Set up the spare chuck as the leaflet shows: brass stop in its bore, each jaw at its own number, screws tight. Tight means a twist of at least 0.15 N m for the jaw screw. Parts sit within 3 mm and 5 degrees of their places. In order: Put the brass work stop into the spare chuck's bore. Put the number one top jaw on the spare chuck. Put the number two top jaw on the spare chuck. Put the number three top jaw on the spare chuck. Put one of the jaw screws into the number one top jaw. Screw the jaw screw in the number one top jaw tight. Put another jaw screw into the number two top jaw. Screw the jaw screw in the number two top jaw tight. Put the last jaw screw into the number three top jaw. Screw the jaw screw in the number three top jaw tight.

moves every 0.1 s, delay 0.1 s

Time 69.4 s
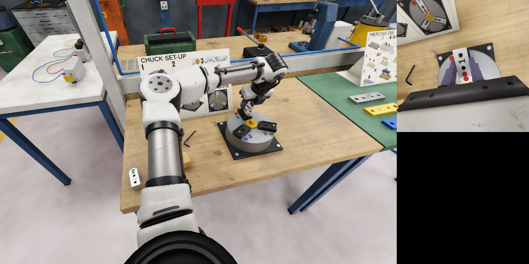C546 R553616397492592537597499524030e479559332 E486546

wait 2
R500501500
R500502500
R500504500499500501500
R500504500
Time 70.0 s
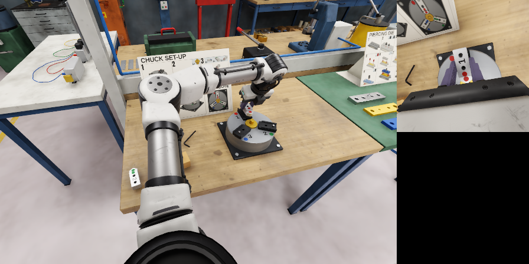C546 R553617397491593537597500524030e479560332 E486546

R500504500
R500504500
R500505500
R500504500
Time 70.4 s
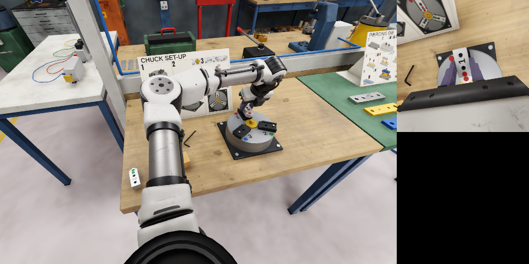C546 R553619397491593537597500524030e479561332 E486546

R500504499
R500505500
R500505501
R500504500
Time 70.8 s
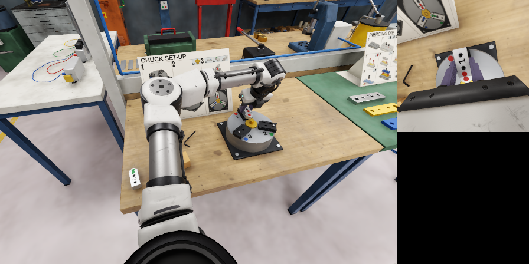C546 R553621397491593536597500524030e479562332 E486546

R500503500
hold
hold
R500500500
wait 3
R500500500500500500514
hold
